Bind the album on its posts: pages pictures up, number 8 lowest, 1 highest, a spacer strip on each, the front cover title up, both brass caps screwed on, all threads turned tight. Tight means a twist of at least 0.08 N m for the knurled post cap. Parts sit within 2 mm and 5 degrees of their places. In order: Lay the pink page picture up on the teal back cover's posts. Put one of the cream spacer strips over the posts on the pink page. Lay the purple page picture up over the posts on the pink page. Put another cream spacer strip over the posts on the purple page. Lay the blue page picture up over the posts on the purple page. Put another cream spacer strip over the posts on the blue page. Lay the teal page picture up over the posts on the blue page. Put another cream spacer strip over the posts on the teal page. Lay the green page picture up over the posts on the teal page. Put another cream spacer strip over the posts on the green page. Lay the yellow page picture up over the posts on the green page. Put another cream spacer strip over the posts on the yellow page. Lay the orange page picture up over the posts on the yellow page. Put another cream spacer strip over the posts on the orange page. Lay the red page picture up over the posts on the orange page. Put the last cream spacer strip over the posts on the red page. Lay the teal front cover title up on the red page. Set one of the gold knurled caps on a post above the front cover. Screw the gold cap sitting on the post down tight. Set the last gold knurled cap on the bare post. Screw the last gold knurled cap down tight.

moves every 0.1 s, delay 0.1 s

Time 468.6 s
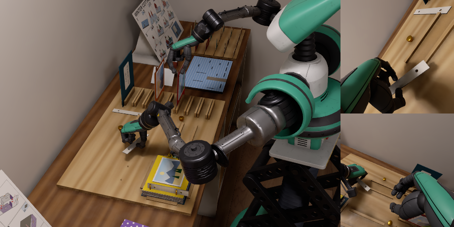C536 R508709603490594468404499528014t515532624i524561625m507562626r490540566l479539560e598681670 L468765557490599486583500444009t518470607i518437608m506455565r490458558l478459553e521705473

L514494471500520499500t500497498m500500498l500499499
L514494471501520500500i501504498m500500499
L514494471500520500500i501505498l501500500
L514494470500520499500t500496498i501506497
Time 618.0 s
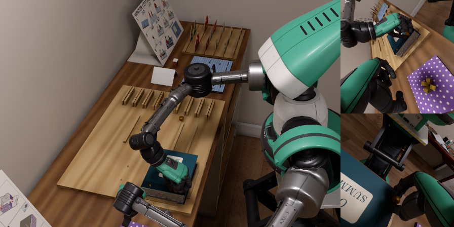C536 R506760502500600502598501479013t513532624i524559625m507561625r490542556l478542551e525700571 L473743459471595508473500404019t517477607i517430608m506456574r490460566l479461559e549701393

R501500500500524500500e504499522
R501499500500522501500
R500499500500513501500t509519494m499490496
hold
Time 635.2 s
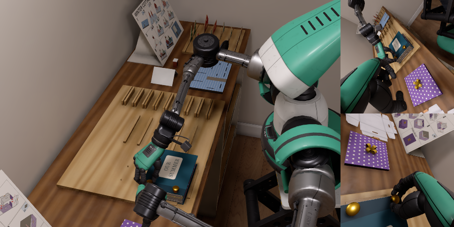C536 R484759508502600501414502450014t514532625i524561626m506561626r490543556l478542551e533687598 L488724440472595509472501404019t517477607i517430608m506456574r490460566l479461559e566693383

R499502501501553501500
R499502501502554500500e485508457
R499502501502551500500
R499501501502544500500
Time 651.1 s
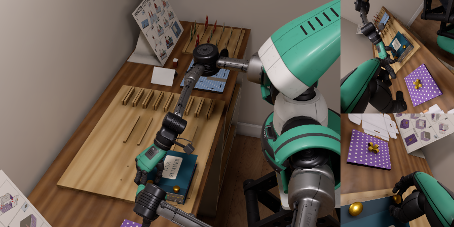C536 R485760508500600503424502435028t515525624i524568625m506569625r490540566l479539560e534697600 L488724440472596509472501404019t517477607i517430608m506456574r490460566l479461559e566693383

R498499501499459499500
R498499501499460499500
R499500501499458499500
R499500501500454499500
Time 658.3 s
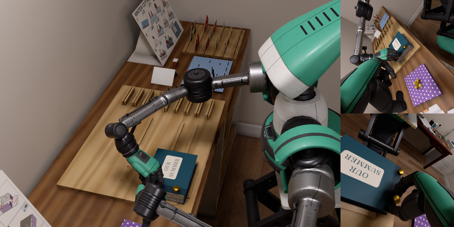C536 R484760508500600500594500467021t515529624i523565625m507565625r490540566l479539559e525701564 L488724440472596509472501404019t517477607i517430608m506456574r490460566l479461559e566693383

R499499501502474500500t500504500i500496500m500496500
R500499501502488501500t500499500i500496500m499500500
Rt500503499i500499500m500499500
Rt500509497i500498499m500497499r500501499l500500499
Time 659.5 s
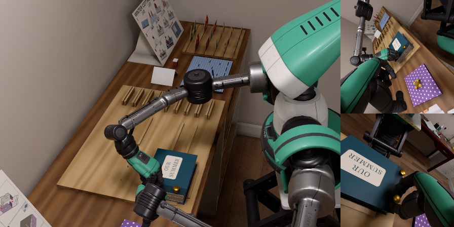C536 R484760508499600503590502456015t515533624i523562625m506563625r490540560l479540554e525701561 L488724440472595509472501404019t517477607i517430608m506456574r490460566l479461559e566693383

R501500500499553501500l500501498
R501500499499553501500e514499556
R501500499499553501500r500501499l500501499
R502500499499552501500
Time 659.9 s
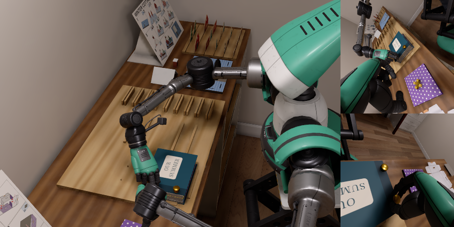C536 R485761508499600503536503407014t515532624i523561624m506562625r490541557l478541552e529702586 L488724440472596509472501404019t517477607i517430608m506456574r490460566l479461559e566693383

R502500499499550501500e514483533
R501500498499546501500i500496499r500501499
R501500498499542501500
R502500498499540500500
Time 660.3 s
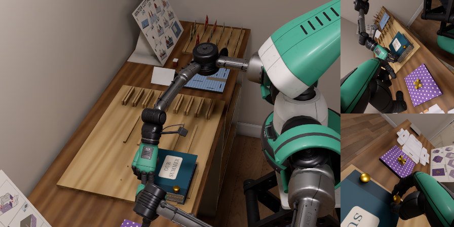C536 R485761508499600503469503405014t515532624i524561624m506562625r490542556l478542551e534696599 L488723440472596509472501404019t517477607i517430608m506456574r490460566l479461559e566693383

R502500498500540500500e500495501
R501499498500541501500
R500499498500544501500
R500499498500549501500
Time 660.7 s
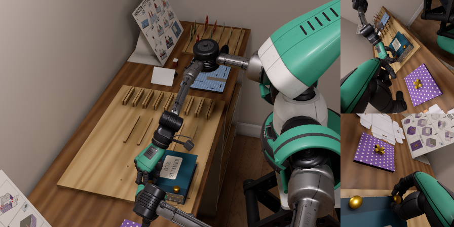C536 R485760508500600502422501437014t514533624i524561624m506563625r490542556l478542551e535693601 L488724440472596509472501404019t517477607i517430608m506456574r490460566l479461559e566693383

R499499498501552501500e485508470
R499499499501553501500
R499498499501554501500e484508456
R498498499501554501500t503511497r500501500
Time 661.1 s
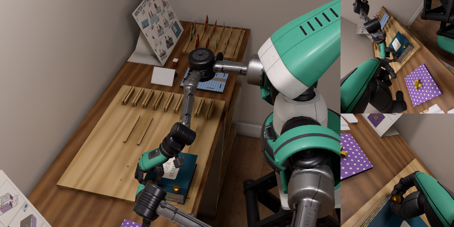C536 R485760507500600501400500505014t514533624i524561624m506563625r490542556l478542551e530697590 L488724440472596509472501404019t517477607i517430608m506456574r490460566l479461559e566693383

R499498499501548501500t501505499i499499500m500497499
R499498500501539501500t499500500i500501500m500501500r500499500e494509464
R500498500502525500500t500499500i500501500m500501500r500499500
Rt500499500i500502500m500501500
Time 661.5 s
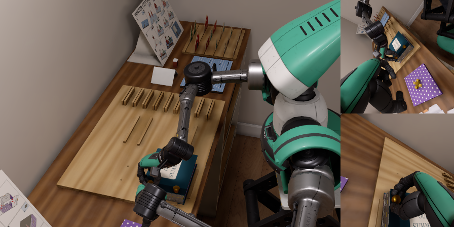C536 R484760507499600501422498562017t514531624i524562625m506565626r490542556l478542551e526701574 L488724440472596509472501404019t517477607i517430608m506456574r490460566l479461559e566693383

R500499500501503500500t501498500i500502500m500502500
Rt500496500i500504500m500504500
Rt501495500i500504500r500500503l501498502
Rr500499504l501497503
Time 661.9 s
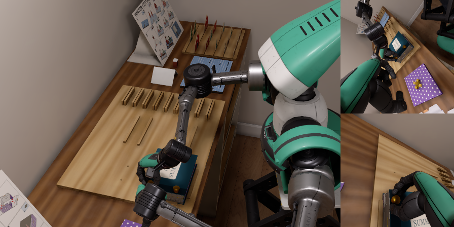C536 R484760507499600502425498566023t514528624i524565625m506568626r490542556l478542551e525701571 L488723440472595509472501404019t517477607i517430608m506456574r490460566l479461559e566693383

Ri500502501r500499507l500498505
R501500500
Rt500499500i500501500r500499504l500500502
Rr500500502l501500502
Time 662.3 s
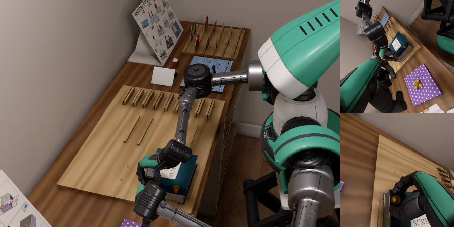C536 R484760507499600502425498566028t515525624i524568626m506569626r490541563l478539556e525702571 L488724440472596509472501404019t517477607i517430608m506456574r490460566l479461559e566693383

Rr500500502
R500500500l500500502
hold
R501500500500496499500l500500502
R501500500500485499500
R501500501500472500500
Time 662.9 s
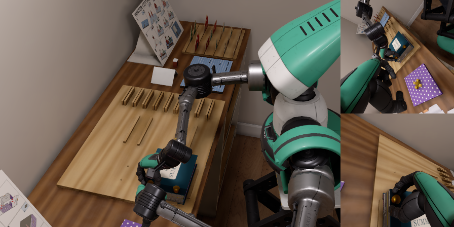C536 R485760507500600502424498565029t515525624i524569625m506569626r490540566l478539559e525702572 L488724440472596509472501404019t517477607i517430608m506456574r490460566l479461559e566693383

R502501501500460500500e506488536
R502501501500452499500
R502500501500448498500
R502501501499447498500e516490542
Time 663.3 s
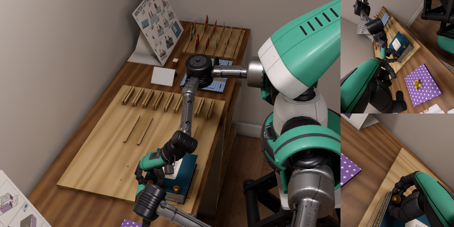C536 R485760507499600503402499518029t515525624i524569625m506569626r490540566l479539560e528698584 L488723440472595509472501404019t517477607i517430608m506456574r490460566l479461559e566693383

R501501501499447499500
R501500501499448499500m501500500
R501501501499453499500e508487517
R499501501499457499500
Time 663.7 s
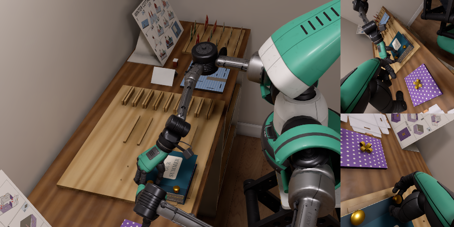C536 R485760507500600503416502446028t515525624i524569625m506569625r490540566l479539560e533694599 L488723440472596509472501404019t517477607i517430608m506456574r490460566l479461559e566693383

R498500501499460499500
R498500501499461499500
R499500501499461499500
R499500501500456499500e496533486
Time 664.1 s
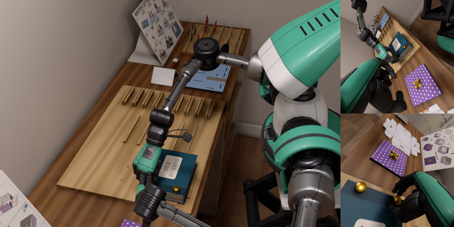C536 R485761508500600503460502408028t515525624i524569625m507569625r490540566l479539560e534692600 L488724440472595509472501404019t517477607i517430608m506456574r490460566l479461559e566693383

R498500501500451500500
R499501500500447499500
R499500500500446499500
R499500500500447499500
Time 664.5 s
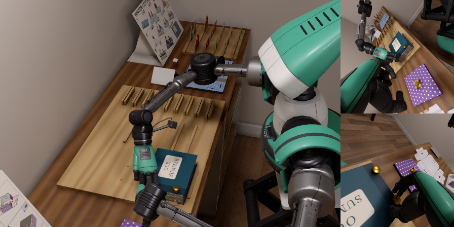C536 R485761508499600503525503403028t515525624i524569625m507569625r490540566l479539560e531703591 L488723440472596509472501404019t517477607i517430608m506456574r490460566l479461559e566693383

R499500501500447500500t500502500i500499500m500498500e486495443
R500500503501446500500t500504500i501499500m500495500
R501500505502447500500i502499500
R503500507503454499500t500504500i504500500m500495500
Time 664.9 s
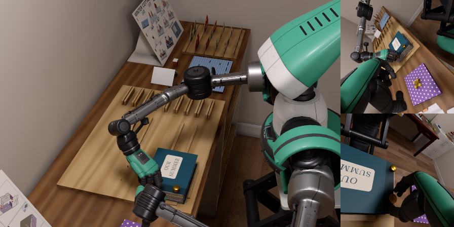C536 R484760506499600500585501447028t515527624i520573626m507567625r490540566l479539560e525703568 L487724439472596509472501404019t517477607i517430608m506456574r490460566l479461559e566693383

R502500511503463499500t499503500m500495500
R501501514503477500500t500503500i505502500m500495500
Rt500503500m500494499
R498502516504497501500t500503500m500494499
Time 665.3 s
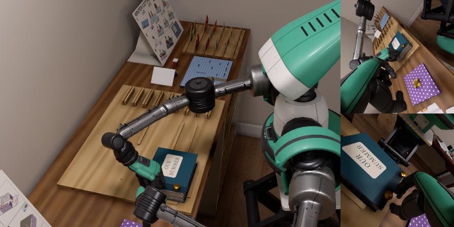C536 R485760504501600499600499495019t515531624i519569625m506561626r491540566l479539560e526701549 L488724438472595509472501404019t517477607i517430608m506456574r490460566l479461559e566693383

Rt500503500m500494500
Rt500504500m500495500
R498502512m500495500
Rt500504500i505503501m500496500
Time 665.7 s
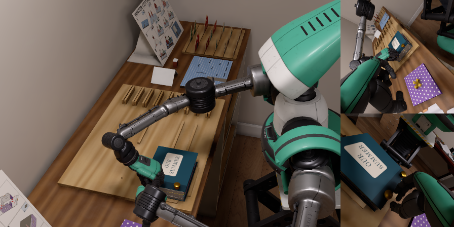C536 R485760505501600500600499496012t515535624i519570625m506554625r490540566l479539560e526701549 L488724439472595509472501404019t517477607i517430608m506456574r490460566l479461559e566693383

Rt500504500
hold
Rt499504500
Rt499504500
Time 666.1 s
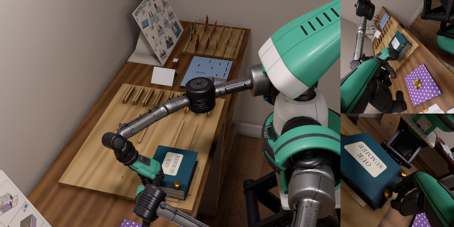C536 R485760506501600500600499496006t516539624i520571625m506551626r490540566l479539560e526701549 L488724439472595509472501404019t517477607i517430608m506456574r490460566l479461559e566693383

Rt500504499i501497500m500497499l500500499
Rt501511496i499493499m500492497r500500498l500500498
Rt503518492i499490498m499489495r500500497l501500497
Rt503518492i499492498m499490494
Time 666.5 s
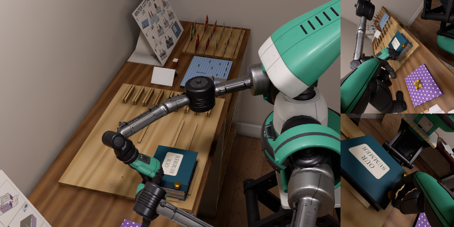C536 R485760508500600502600500497002t514542624i523569625m506550626r491540565l479539559e526701550 L488723440472596509472501404019t517477607i517430608m506456574r490460566l479461559e566693383

Rt501508496i500498499m500498497l501500500
Rt500489500i501503500m500513501r499500502l500500501
Rt499478501i501507501m500523502l500500502
Rt500476502m500519501r500500502
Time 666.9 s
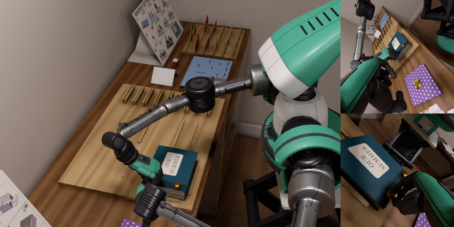C536 R485760508500600502600500497000t516544622i523565624m506552625r490540564l479539558e526701550 L488724440472596509472501404019t517477607i517430608m506456574r490460566l479461559e566693383

Rt500485501m500511499l500500501
Rt500495501m500503499r500500501
hold
hold
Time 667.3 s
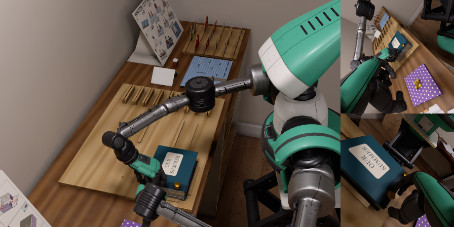C536 R485760508500600502600500497035t515521624i524571625m506572625r490540566l479539559e526701550 L488724440472596509472501404019t517477607i517430608m506456574r490460566l479461559e566693383

hold
hold
hold
R500499500
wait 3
R500499500
hold
R500499501
R501499504
R501499506499500500500
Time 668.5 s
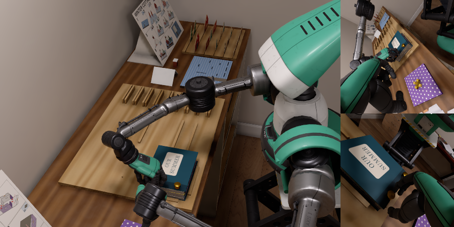C536 R485760508500600502600500497035t515522625i524571625m506572625r490540566l479539559e526701550 L488724440472596509472501404019t517477607i517430608m506456574r490460566l479461559e566693383

R500499508
R501499508
R501499507499500499500
R501500505
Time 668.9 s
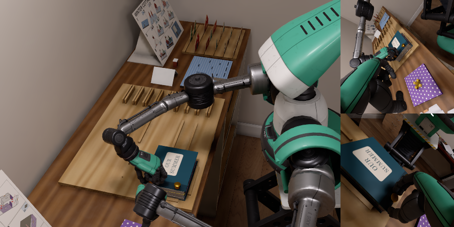C536 R485760511500600501600500497035t515522625i524571625m506572625r490540566l479539559e525701554 L488724440472596509472501404019t517477607i517430608m506456574r490460566l479461559e566693383

Re499497503
hold
hold
hold
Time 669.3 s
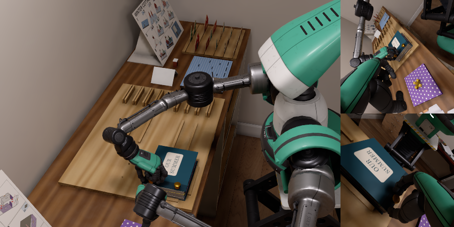C536 R485760512501600501600499497035t515522625i524571625m506572625r490540566l479539559e525700556 L488724440472596509472501404019t517477607i517430608m506456574r490460566l479461559e566693383

R500499500
R500498500
hold
hold
R501499501t500505499i500498500m500497500
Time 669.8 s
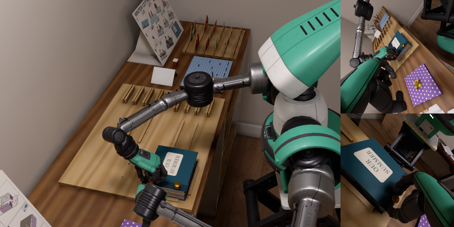C536 R485759512501600501600500497035t515522625i524571625m506572625r490540566l479539559e525700556 L488724440472596509472501404019t517477607i517430608m506456574r490460566l479461559e566693383

Rt500507499i500496500m500495500
Rm500495500
R500500500i500496500m500495500
Rt499503500i500496500m500495500
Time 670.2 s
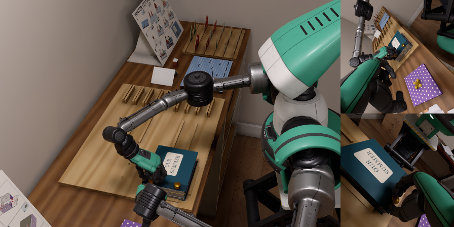C536 R485759512500600501600500497024t516528624i524568625m506566625r490540566l479539559e525700557 L488724440472596509472501404019t517477607i517430608m506456574r490460566l479461559e566693383

Ri500496500m500495500
Rt500503500i500496500m500500499
Rt500503500i500496500m500501499
Rt500503500i500496500
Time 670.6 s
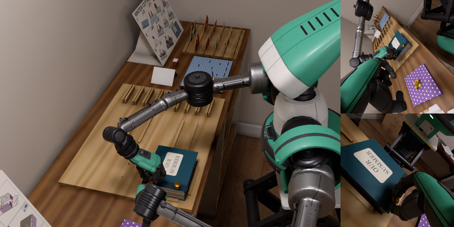C536 R485759512501600501600499497018t515531624i524563625m506565625r490540566l479539559e525700556 L488723440472595509472501404019t517477607i517430608m506456574r490460566l479461559e566693383

Rt500499500i499500500m500499500
Rt501505499i499497499m500496499r500500499l500500499
Rt501512497i499494498m500493498r500500497l501500497
Rt502516495i499491497m499491497
Rt501511497i499494498m499494498r500500497l501501497
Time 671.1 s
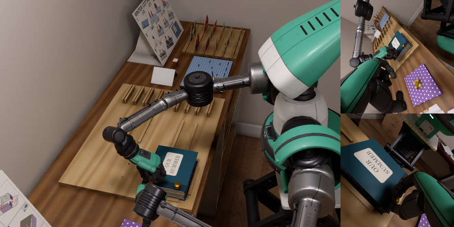C536 R485759512500600501600500497015t515533624i524562625m507564625r490540564l479539557e525700557 L488724440472596509472501404019t517477607i517430608m506456574r490460566l479461559e566693383

Rt501512497i499493498m500493498r500500497
Rt501512496l500500498
Rr500500497l500500498
R500500500500501500500
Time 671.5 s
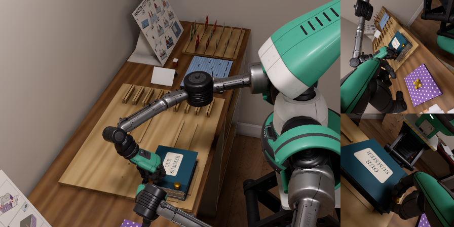C536 R485759512501600501600499497014t515533624i524561625m507564625r490540561l479539555e525700556 L488724440472596509472501404019t517477607i517430608m506456574r490460566l479461559e566693383

R500500500500508500500r500501497l500501498
R500499500500516500500
R501499501500524500500
R501499500500529500500r500501498l500501499
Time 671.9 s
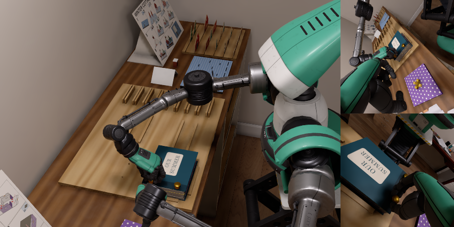C536 R485759512501600501598500482014t515533624i524561625m507564625r490541558l479540552e525701559 L488724440472595509472501404019t517477607i517430608m506456574r490460566l479461559e566693383

R501499500500528500500
R501499500500522500500r500501499l500501499e503501526
R501499500500512500500t503512496m499492497r499502499
Rt504515495i498494498m499491496
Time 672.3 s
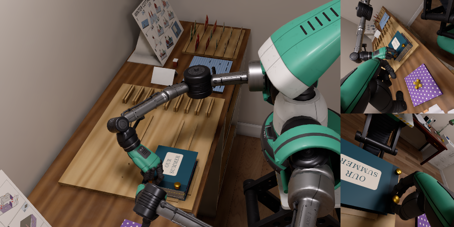C536 R485759513501600501586500449014t513533624i524560625m507564626r490542556l478541551e526702571 L488724440472596509472501404019t517477607i517430608m506456574r490460566l479461559e566693383

Rt505517495i498493498m499490496
Rt505519494i498492498m499490496
R500499500499502501500i499492497
R501499499500510501500
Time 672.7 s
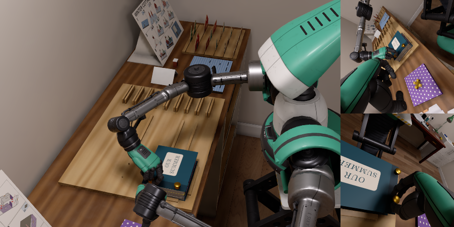C536 R485759513501600501586500448013t513533624i524560625m506563625r490543556l478542551e526702572 L488724440472596509472501404019t517477607i517430608m506456574r490460566l479461559e566693383

R501499499500519500500t505518494
R501499499500524500500
R501499500500523500500e506500525
R501499500500515500500
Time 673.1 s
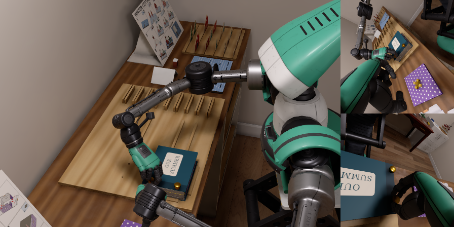C536 R485759512500600501569501428013t512533624i524559625m506563625r490543556l478542551e527703579 L488724440472596509472501404019t517477607i517430608m506456574r490460566l479461559e566693383

Rt508518494i498493498m500489496
hold
hold
R501499500500507500500
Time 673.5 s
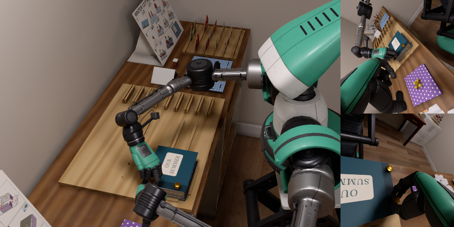C536 R486759512500600501563501422013t512533624i524559625m506563625r490543556l478542551e528703584 L488724440472596509472501404019t517477607i517430608m506456574r490460566l479461559e566693383

R501499500500515500500
R501499500500519500500
R501499500499518500500t509519493m499489495
R501499500499511500500
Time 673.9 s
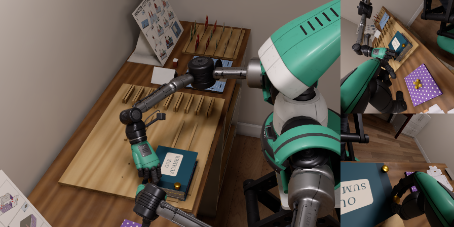C536 R486759512501600501546501411013t512533624i524559625m506564626r490543556l478542551e530703588 L488724440472596509472501404019t517477607i517430608m506456574r490460566l479461559e566693383

hold
hold
R500499499
hold
R500499499500505500500t505520493i498493497m500487494
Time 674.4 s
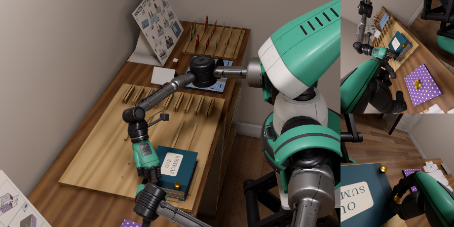C536 R486759512501600500541500409012t516534624i524558625m505564625r490543556l478542551e531704591 L488724440472596509472501404019t517477607i517430608m506456574r490460566l479461559e566693383

R501499499501512500500
R501499499501517500500e505494514
R500499499500518501500t503521492m500486494
R500498499499515501500
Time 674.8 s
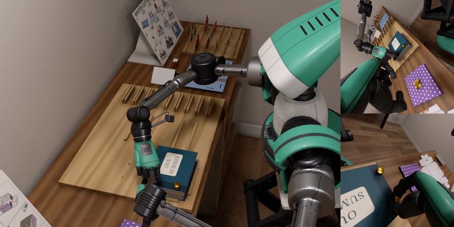C536 R486759512501600501525501403007t521537623i523555623m506563625r490543556l478542551e532703594 L488724440472596509472501404019t517477607i517430608m506456574r490460566l479461559e566693383

R499498500t496515494i499497499m499485494
Rt497504499i500499500m499493498
Rt499495502i500499500m500502500
Rt499494502i500500499m501503500
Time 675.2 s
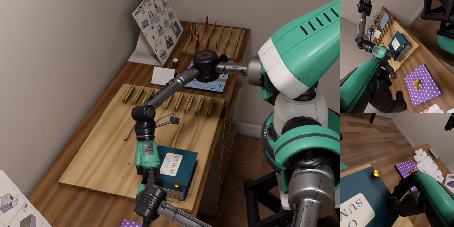C536 R487759511500600500515500401000t523543621i522555624m506561625r490543556l478542551e534702598 L488723440472595509472501404019t517477607i517430608m506456574r490460566l479461559e566693383

Rt499494501i500501499m500503499
Rt498494501i500502500m500503500
Rt498495501i500503501m500503500
Rt495488501i501510501m500506500r500498504l501498502
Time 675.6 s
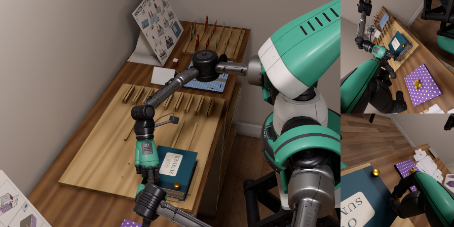C536 R486759512500600500515500401008t523537622i523557623m506565625r490543556l478542551e534702598 L488724440472596509472501404019t517477607i517430608m506456574r490460566l479461559e566693383

Rt493486502i501513502m500504501r500499503l501498503
Rt493490501m500501500r500498507l500498505
Rt496496501i500503501r500500504l500499504
Rt499500500r500500504
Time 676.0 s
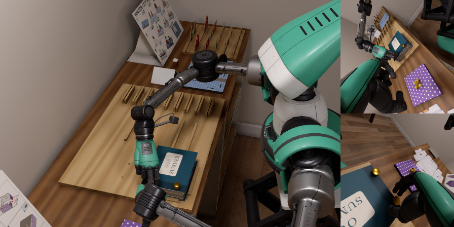C536 R486759512500600500515500401030t516524624i524569625m506569625r490541561l478539555e534702598 L488724440472596509472501404019t517477607i517430608m506456574r490460566l479461559e566693383

Rt500501500r500500502l501500502
Rr500500502
Rr500500502l501500502
hold
R500500500r500499501l500500501
R499501500501500499500
